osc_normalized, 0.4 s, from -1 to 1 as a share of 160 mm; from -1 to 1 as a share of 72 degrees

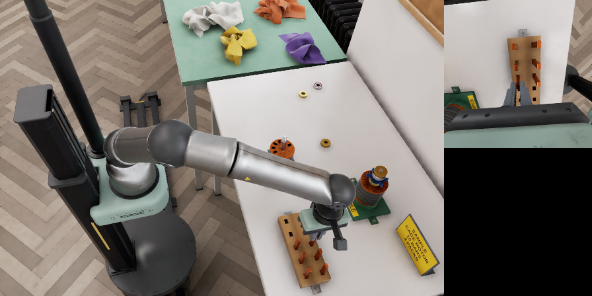R 505 -371 91, 0 0 -100, -100 2 0, 7. Base. Camera 176 -701 976, 14 60 -79, 97 -23 0

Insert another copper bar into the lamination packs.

[-0.012, 0.133, 0.443, -0.001, -0.001, -0.078, 1.00, 0.000, 0.000, 0.000]
